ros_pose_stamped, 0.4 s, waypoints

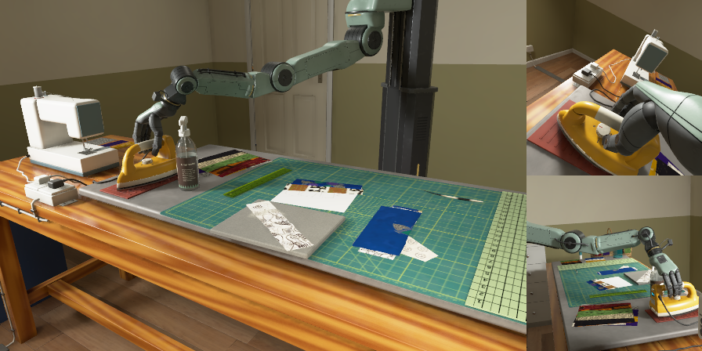R 907 219 108, 15 15 -98, 72 -70 0, 41, tips 19 26 149, 27 86 150, 5 87 150, -16 89 146. Camera 758 1589 454, -16 -93 -32, -98 18 -4
pose: {position: {x: 0.9068, y: 0.2189, z: 0.1078}, orientation: {x: -0.916, y: -0.388, z: -0.099, w: 0.040}}
gripper: {position: 0.0410}
thumb: {thumb_x: 0.0193, thumb_y: 0.0264, thumb_z: 0.1485}
index: {index_x: 0.0272, index_y: 0.0860, index_z: 0.1500}
middle: {middle_x: 0.0055, middle_y: 0.0870, middle_z: 0.1499}
ring: {ring_x: -0.0157, ring_y: 0.0885, ring_z: 0.1456}

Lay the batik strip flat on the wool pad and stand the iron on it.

pose: {position: {x: 0.9068, y: 0.2189, z: 0.1079}, orientation: {x: -0.916, y: -0.388, z: -0.099, w: 0.040}}
gripper: {position: 0.0269}
thumb: {thumb_x: 0.0194, thumb_y: 0.0332, thumb_z: 0.1487}
index: {index_x: 0.0271, index_y: 0.0763, index_z: 0.1501}
middle: {middle_x: 0.0055, middle_y: 0.0786, middle_z: 0.1501}
ring: {ring_x: -0.0157, ring_y: 0.0801, ring_z: 0.1456}
